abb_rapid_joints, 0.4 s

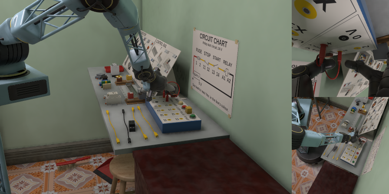R joints 70 62 52 123 -14 -13 -146, 730 -153 78, 72 31 -62, -40 92 0, 22, tips 0 -24 158, 30 122 159, 0 21 160, -30 124 158. Torso joints 568. Camera -226 -1225 565, 58 74 -34, 79 -62 0
MoveAbsJ [69.9,61.6,52.4,122.5,-14.3,-13.5,-146.2], vmax, fine, tool0;
g_MoveTo 21.8;
Set_thumb [0.0,-23.9,157.5];
Set_index [30.3,122.5,158.6];
Set_middle [0.0,21.2,159.7];
Set_ring [-30.3,123.9,157.7];
Set_torso [567.6];

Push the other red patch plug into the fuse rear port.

MoveAbsJ [70.7,61.2,52.9,123.1,-14.5,-13.2,-146.0], vmax, fine, tool0;
g_MoveTo 23.1;
Set_thumb [0.0,-25.4,157.1];
Set_index [30.3,124.1,156.9];
Set_middle [0.0,20.5,160.6];
Set_ring [-30.3,124.9,156.6];
